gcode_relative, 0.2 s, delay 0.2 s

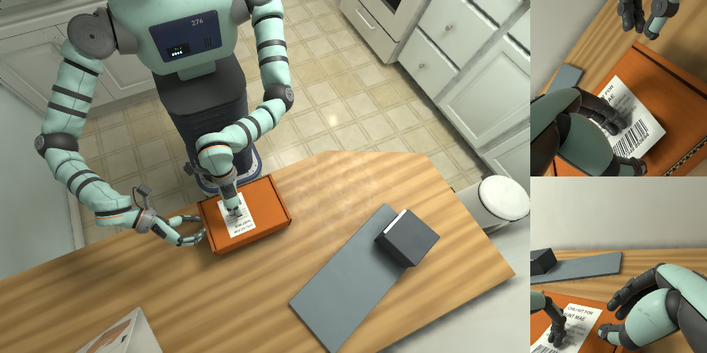R 593 -150 987, -8 83 -56, 100 8 -3, 15, tips 13 25 105, 18 53 105, 3 53 105. L 549 -53 939, -16 3 -99, -99 -2 16, 38, tips 13 -13 105, 18 -61 105, 3 -64 105. Base. Camera 791 -49 1662, -36 15 -92, 38 93 0

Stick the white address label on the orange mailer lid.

T1 G91 G1 X0.0 Y0.0 Z0.0 A0.0 B0.0 C0.0 S15.2
T2 G91 G1 X-2.5 Y-0.4 Z0.0 A0.0 B-0.4 C0.0 S75.8
T2 M100 (index) 0.3 -3.9 -0.7
T2 M100 (middle) 0.0 -4.1 -0.2
